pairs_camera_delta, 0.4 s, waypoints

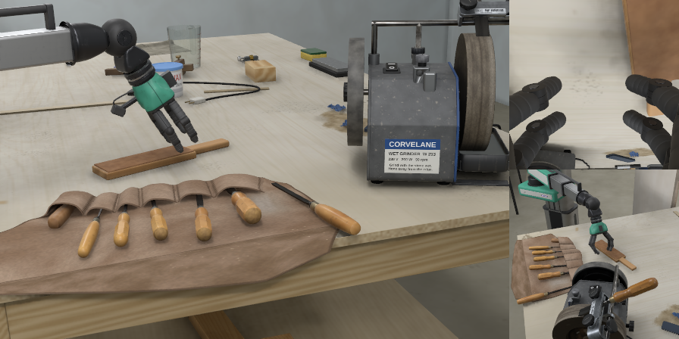R -156 -69 1559, 45 76 46, -38 -30 87, 55, tips 18 -35 147, 18 35 147, -18 35 147, -18 -36 147. Camera 506, -3 -95 -32

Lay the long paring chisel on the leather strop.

position x=+70 y=+11 z=-70 rotation rx=+1.5 ry=+19.6 rz=+3.5 grip=-30 thumb thumb_x=+0 thumb_y=+11 thumb_z=-2 index index_x=+0 index_y=-15 index_z=-3 middle middle_x=+0 middle_y=-16 middle_z=-3 ring ring_x=+0 ring_y=+15 ring_z=-3
